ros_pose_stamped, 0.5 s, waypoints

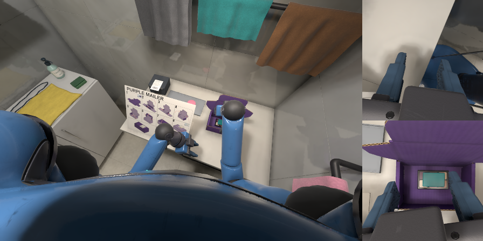R 494 -154 169, 53 -8 -84, 3 -99 12, 71. L 288 -30 98, 0 -61 -79, -100 -3 1, 46. Base. Camera 94 10 756, 47 7 -88, 15 -99 0
right_pose: {position: {x: 0.4937, y: -0.1543, z: 0.1685}, orientation: {x: 0.960, y: 0.030, z: 0.275, w: 0.052}}
right_gripper: {position: 0.0712}
left_pose: {position: {x: 0.2876, y: -0.0304, z: 0.0983}, orientation: {x: 0.680, y: -0.659, z: 0.226, w: 0.229}}
left_gripper: {position: 0.0458}
base: {forward: 0.0000, left: 0.0000, turn_left: 0.000}

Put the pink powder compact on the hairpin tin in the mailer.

right_pose: {position: {x: 0.5487, y: -0.0674, z: 0.2463}, orientation: {x: 0.894, y: 0.338, z: 0.287, w: 0.069}}
left_pose: {position: {x: 0.2876, y: -0.0304, z: 0.0986}, orientation: {x: 0.680, y: -0.659, z: 0.226, w: 0.229}}
base: {forward: 0.0000, left: 0.0001, turn_left: 0.000}
